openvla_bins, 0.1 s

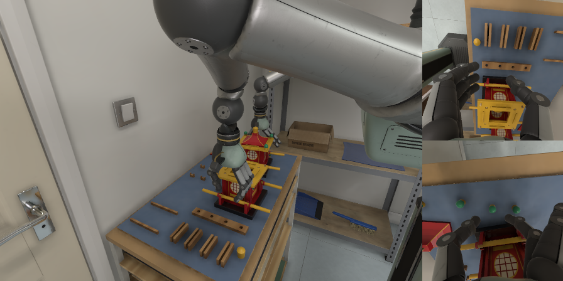R 261 14 1176, 6 92 38, 86 14 -49, 45, tips 0 -32 145, 23 102 129, 0 30 147, -23 103 129. L 51 138 617, 4 92 38, -86 -16 48, 49, tips 0 34 145, 23 -33 147, 0 -32 147, -23 -32 147. Base. Camera 556, -5 -92 -39

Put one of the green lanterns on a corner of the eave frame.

128 133 129 128 128 128 72 128 130 128 128 128 128 128 126 128 128 128 128 128 128 128 128 128 128 100 128 128 128 128 128 128 128 128 128 128 128 128 128 128 128
